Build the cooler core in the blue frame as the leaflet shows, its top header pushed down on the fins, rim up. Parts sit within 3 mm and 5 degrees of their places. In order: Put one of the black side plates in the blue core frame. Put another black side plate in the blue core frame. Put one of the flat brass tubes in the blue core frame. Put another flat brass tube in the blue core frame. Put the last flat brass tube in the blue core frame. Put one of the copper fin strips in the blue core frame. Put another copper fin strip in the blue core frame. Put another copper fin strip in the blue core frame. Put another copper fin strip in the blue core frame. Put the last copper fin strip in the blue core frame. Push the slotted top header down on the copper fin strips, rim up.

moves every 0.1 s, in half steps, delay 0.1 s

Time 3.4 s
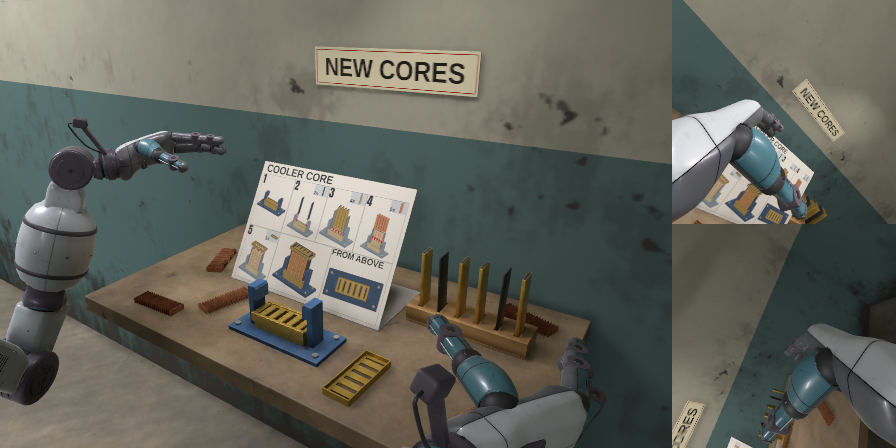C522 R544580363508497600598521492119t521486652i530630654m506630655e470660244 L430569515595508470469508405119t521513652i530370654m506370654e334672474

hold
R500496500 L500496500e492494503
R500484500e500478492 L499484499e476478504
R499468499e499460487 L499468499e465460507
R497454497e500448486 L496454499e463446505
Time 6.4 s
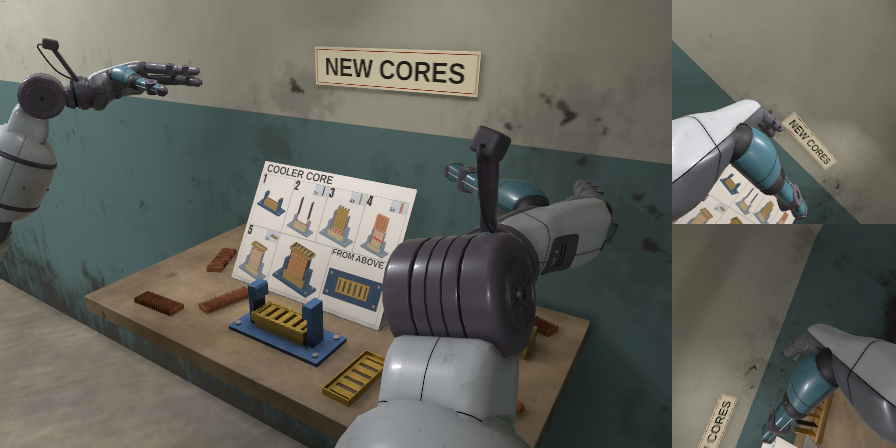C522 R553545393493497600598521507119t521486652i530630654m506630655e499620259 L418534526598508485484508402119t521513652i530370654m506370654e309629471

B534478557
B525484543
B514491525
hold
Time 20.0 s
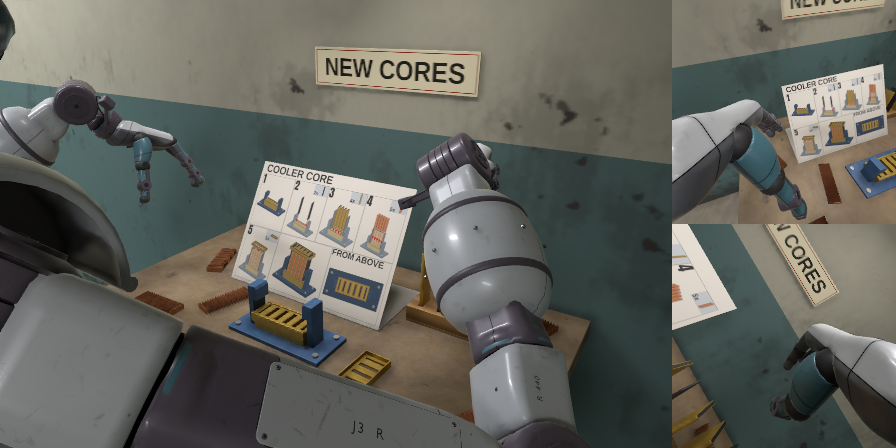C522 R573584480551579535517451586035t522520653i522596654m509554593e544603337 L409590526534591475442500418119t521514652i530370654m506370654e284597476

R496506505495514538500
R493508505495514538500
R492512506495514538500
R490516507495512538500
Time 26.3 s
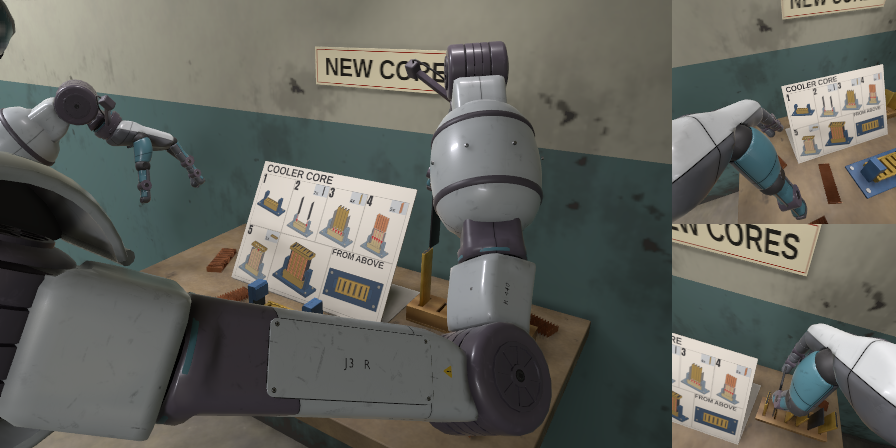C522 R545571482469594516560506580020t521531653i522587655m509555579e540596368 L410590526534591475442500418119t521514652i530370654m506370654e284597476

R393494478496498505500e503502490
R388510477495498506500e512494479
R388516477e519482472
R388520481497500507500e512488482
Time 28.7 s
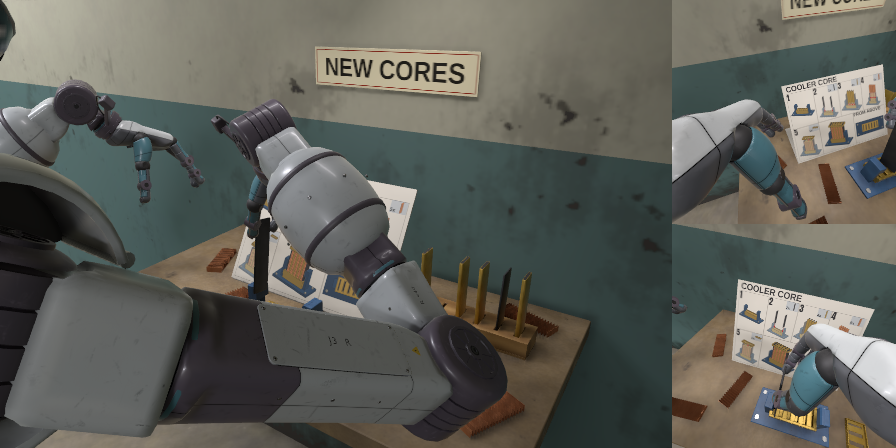C522 R465600482462592511559515579020t521531653i522587655m509555579e532605376 L410590526534591475442500418119t521514652i530370654m506370654e284598476

R505538507e500512486
R507530510
R508518511
R507516510
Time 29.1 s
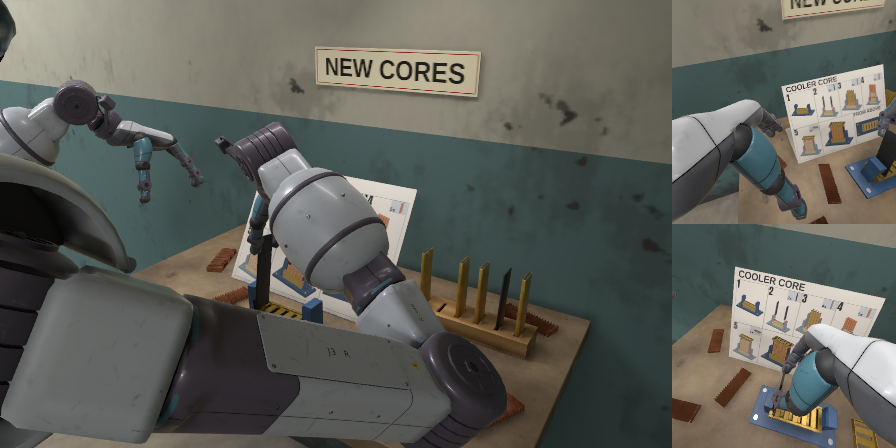C522 R466607484462592511559515579020t521531653i522587655m509555579e531607373 L410590526534591475442500418119t521514652i530370654m506370654e284598476

R507512510
R506512508
R501510502503500498500
R494508492507500495500
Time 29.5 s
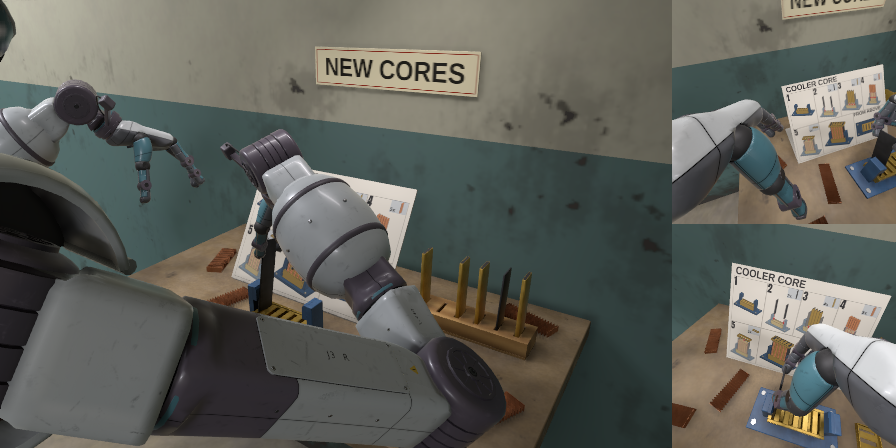C522 R468610486462592511559515579020t521531653i522587655m509555579e531608373 L410590526534591475442500418119t521514652i530370654m506370654e284598476

R486508480513500491500
R480510475515500487500
R478512476515500487500
R482512481513500488500
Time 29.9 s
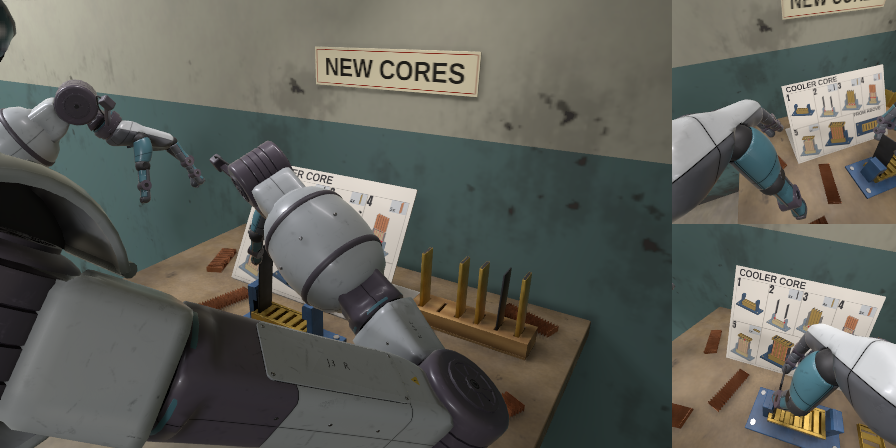C522 R465612482468593519560504580020t522531653i522587655m509555579e531611368 L410590526534591475442500418119t521514652i530370654m506370654e284598476

R489508488
hold
R500504500
hold
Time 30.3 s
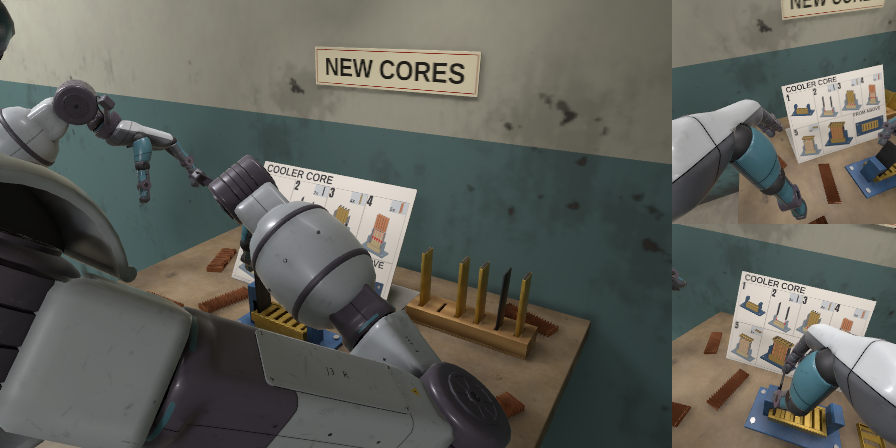C522 R463613480472593524560497580020t522531653i522587655m509555579e531612367 L410590526534591475442500418119t521514652i530370654m506370654e284598476

Rt500506499i501493499
Rt500502500i500498500
Rt500499500i500501500
hold
Rt500499500i500501500
Rt500499500i500501500
Rt500497500i499503500
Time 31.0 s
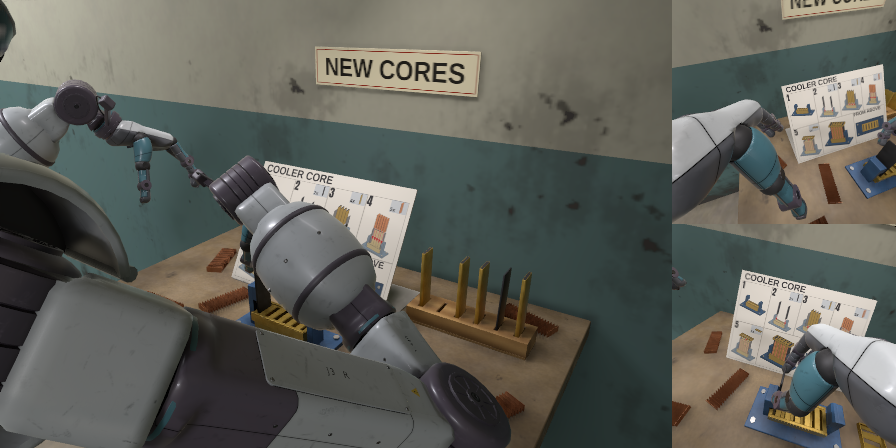C522 R463613480472593524560498580023t522529653i522589655m509555579e531613367 L410590526534591475442500418119t521514652i530370654m506370654e284598476

Rt500493500i499505500m500499504
Rm500499508
Rt500496500m500498509
Rm500500508
Rm500500506
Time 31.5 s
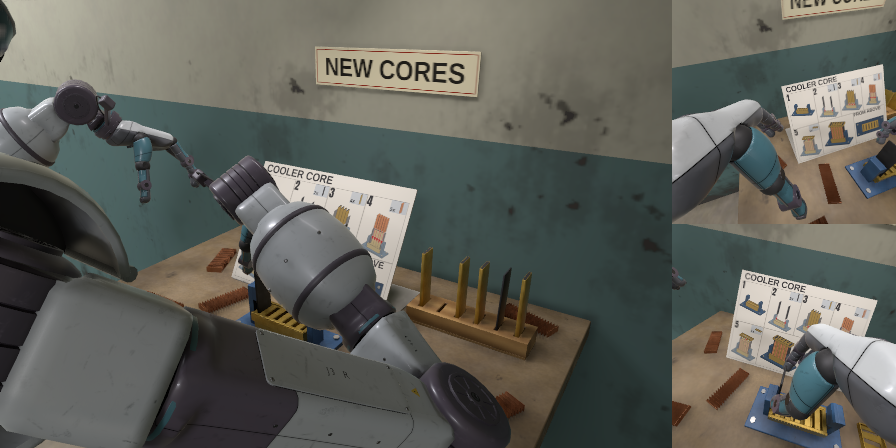C522 R463613480472593524560498580030t521523653i521593655m509554587e531613367 L410590526534591475442500418119t521514652i530370654m506370654e284598476

hold
hold
R500474500t500499500i500501500m500501501e505482511
R507448500t500497500i500503500e511468519
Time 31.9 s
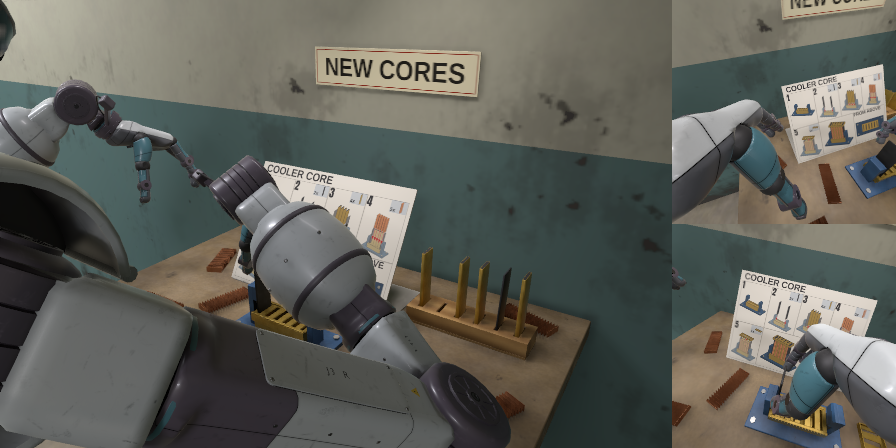C522 R463613480472593523560498580031t521523653i521594655m509554592e531612367 L410590526534591475442500418119t521514652i530370654m506370654e284598476

R530428498e521458509
R556432492
R585446488
R603470486
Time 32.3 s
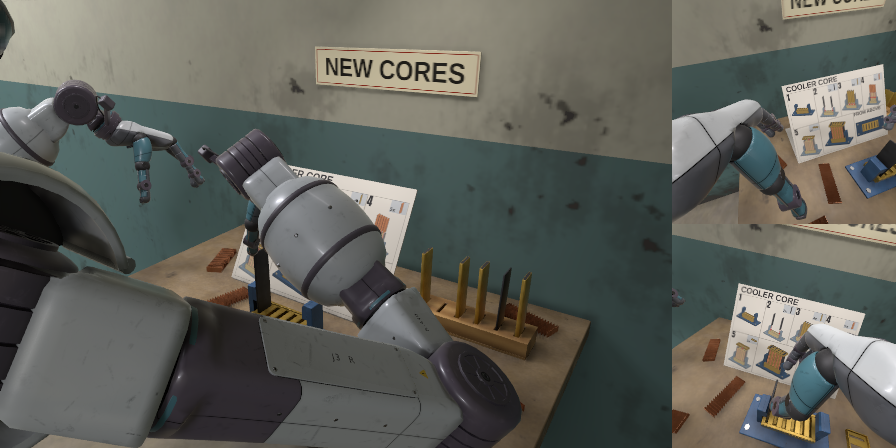C522 R471599480472593524560498580035t521520653i521596655m509555592e537604366 L409590526534591475442500418119t521514652i530370654m506370654e284597476

R612486484500500503500
R612492484e533478422
R610496485502500503500e530478422
R610496485
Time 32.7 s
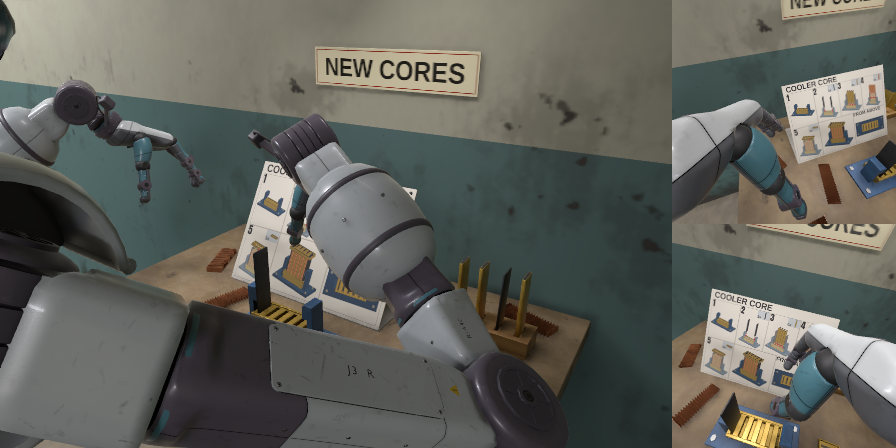C522 R493597477471593523560499580035t521520653i521596655m509555593e544599351 L410590526535591475442500418119t521514652i530370654m506370654e284598476

R612498484501500502500
R613496486501500502500
R610498485500500503500
R610496485
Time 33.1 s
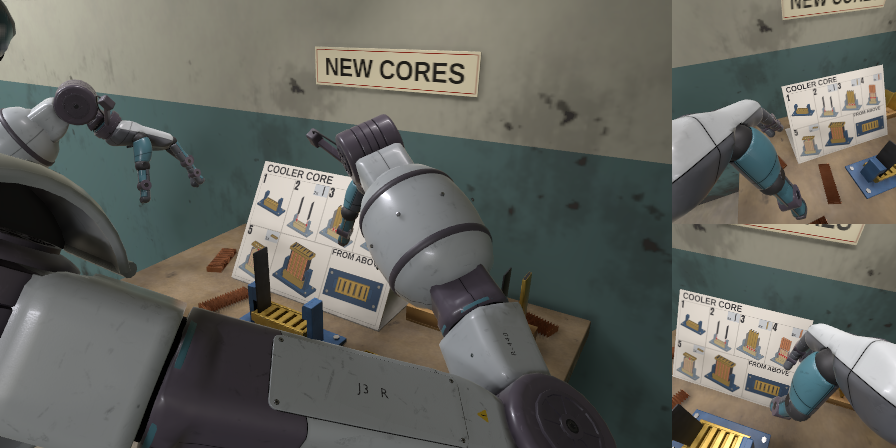C522 R515596474469592524559499581035t521520653i521596655m509555593e547596338 L410590526535591475442500418119t521514652i530370654m506370654e284598476

R610496485501500502500
R610496485502500503500e510480459
R610498485e508478467
R612496484
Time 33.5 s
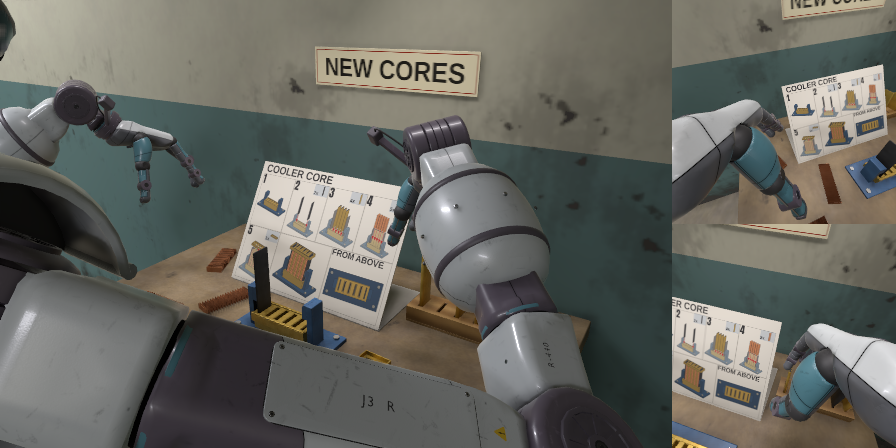C522 R538595472467591524559500581035t521520653i521596655m509555593e549592331 L410590526534591475442500418119t521514652i530370654m506370654e284597476

R610498485501500502500
R610496485
R610500485
R607506485501502502500
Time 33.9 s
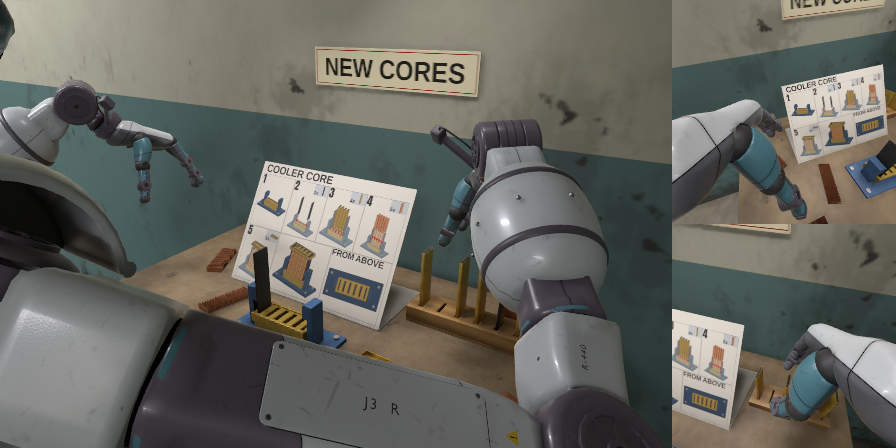C522 R560594469465591524558500581035t521520653i521596655m509555593e550589329 L410590526534591475442500418119t521514652i530370654m506370654e284597476

R600526485
R588550489
R561580493500500500500
R532594497e490526490
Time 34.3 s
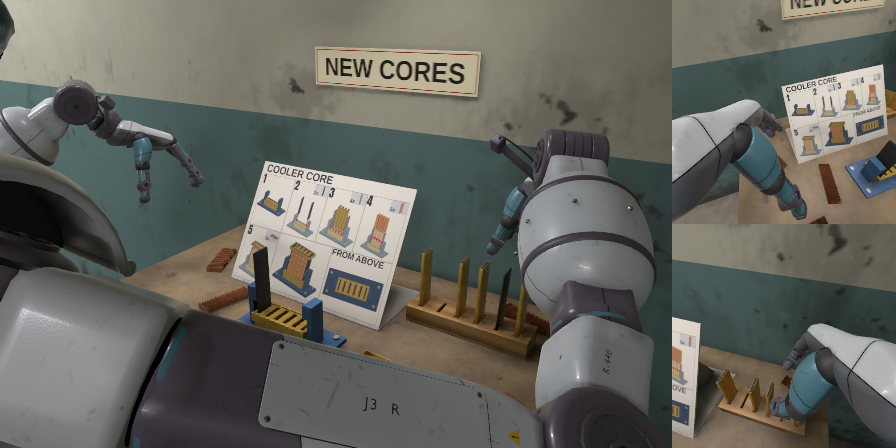C522 R580601466464590525559501581035t521520653i521596655m509555593e549591329 L410590526534591475442500418119t521514652i530370654m506370654e284597476

R510586497
R503562498
R498534501
R498514501
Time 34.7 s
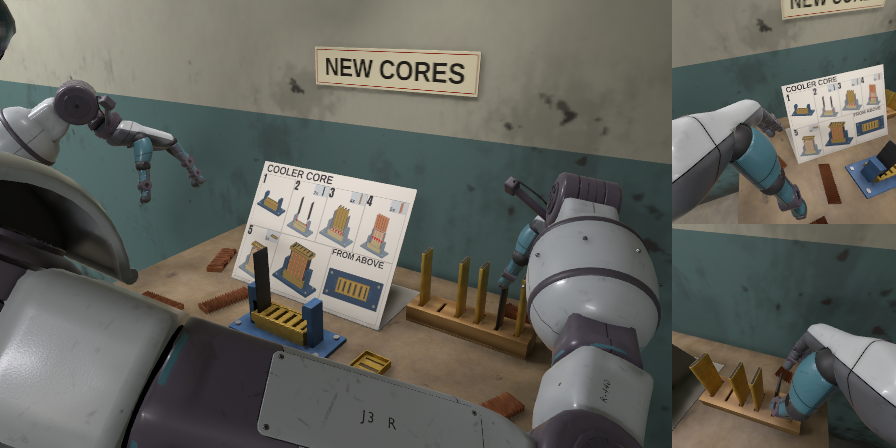C522 R582616466464590525559501581035t521520653i521596655m509555593e548595327 L410590526534591475442500418119t521514652i530370654m506370654e284597476

hold
hold
R494502499t500502500i500498500
R490506500t500506500i500495500
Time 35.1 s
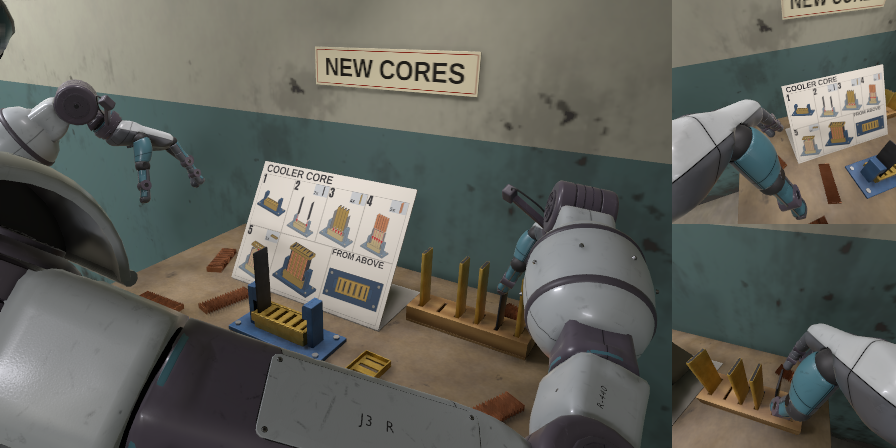C522 R582617466464590525559501581035t521520653i521596655m509555593e547595327 L410590526534591475442500418119t521514652i530370654m506370654e284597476

R491506501i500495500
R496504501498500501500i500494500
Rt500503500i501494500
Rt500503500i501494500
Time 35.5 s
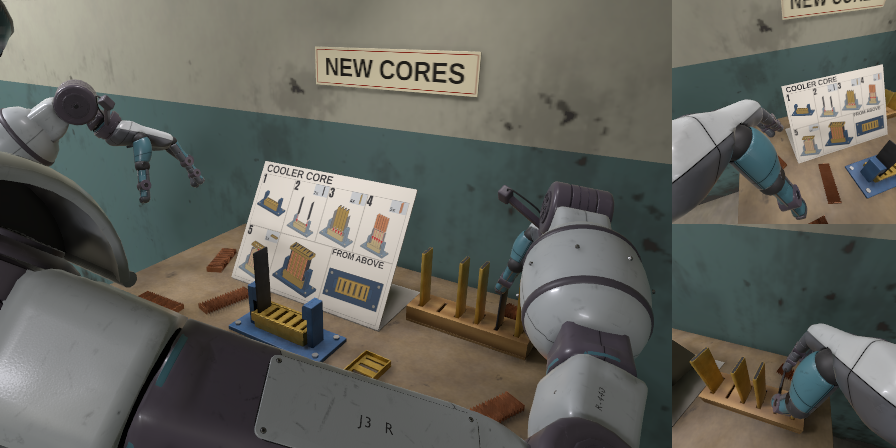C522 R581617466464590525559501581026t521526653i522589655m509555592e547596327 L409590526534591475442500418119t521514652i530370654m506370654e284597476

Rt500503500i501494500
Rt500504500i500495500
Rt500499500i500498500
Rt500503499i500497499
R500502500t500506499i501493498m500499497
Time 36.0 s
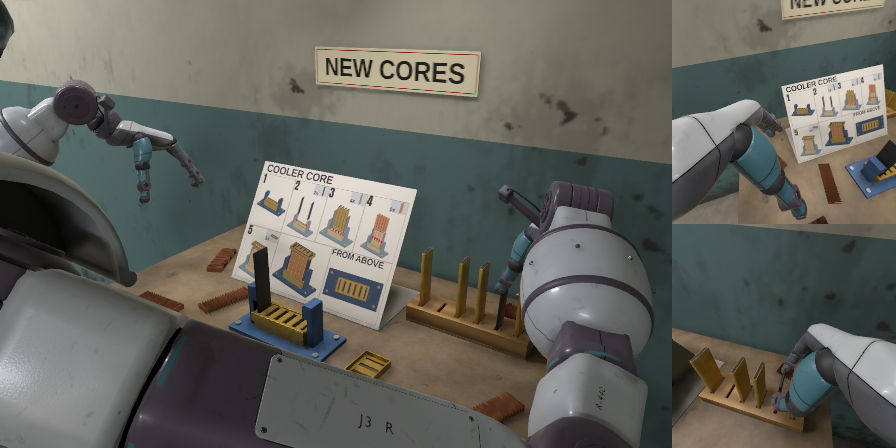C522 R581617466464590525559501581023t521527653i523585655m509555592e547596327 L409590526534591475442500418119t521514652i530370654m506370654e284597476

R500488500t501510499i501491498m500500496
R500470500
R500440500m500500496
R499418498t501509498i501491498m500500496
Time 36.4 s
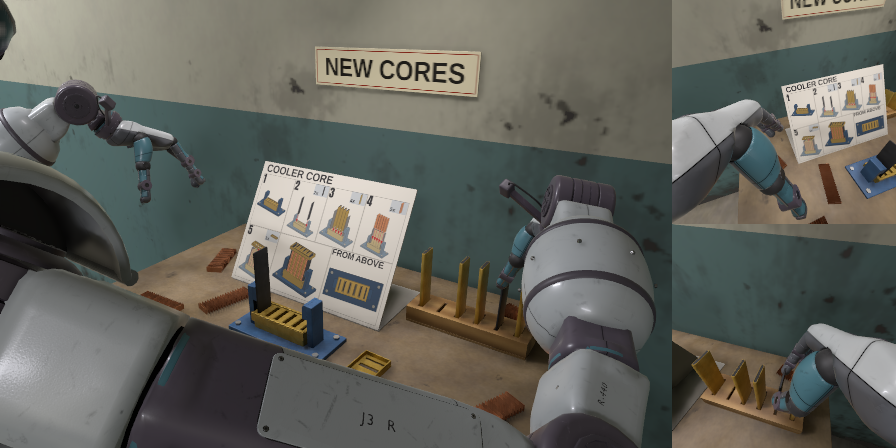C522 R581612466464590525559502581021t521528653i523584655m509555588e548594327 L410590526534591475442500418119t521514652i530370654m506370654e284597476

R500398500498500501500m500500496
R500386500497500502500m500500496e517450524
R497382500497500502500m500500496
R490384500496500501500
